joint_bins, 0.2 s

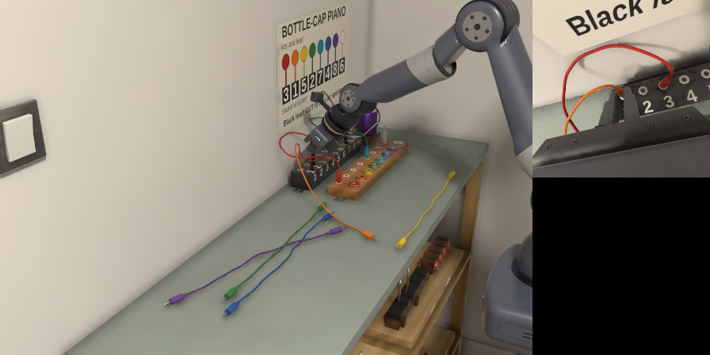R joints 10 37 83 15 21 -22, 667 -85 897, 64 -2 -77, -2 -100 1, 10. Torso joints 398. Base. Camera 30 1211 1467, 46 -80 -40, -87 -49 -2

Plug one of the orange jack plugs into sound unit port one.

128 130 129 130 125 126 0 128 128 128 128
